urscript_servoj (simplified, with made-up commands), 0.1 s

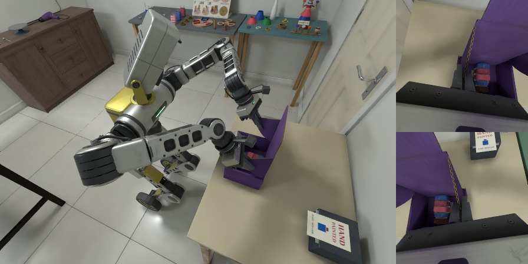R joints 141 30 -127 105 -86 51 63, 531 -105 956, 64 12 -76, 18 -98 0, 2. L joints 121 34 -101 104 -100 72 65, 529 90 956, 64 -10 -76, -16 -99 0, 2. Torso joints 220. Base. Camera 514 -449 1502, -29 58 -76, 92 40 -5
right: servoj([2.4585, 0.5161, -2.2081, 1.8368, -1.4945, 0.8972, 1.0911])
right: rq_move(249)
left: servoj([2.1103, 0.5906, -1.7544, 1.8220, -1.7378, 1.2483, 1.1333])
left: rq_move(249)
set_torso([0.220])
set_base([0.000, 0.000, 0.0000])

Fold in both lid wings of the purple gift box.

right: servoj([2.4719, 0.4048, -2.2133, 1.7998, -1.4913, 0.9787, 1.2948])
right: rq_move(245)
left: servoj([2.1271, 0.4879, -1.7689, 1.7839, -1.7597, 1.3472, 1.3335])
left: rq_move(245)
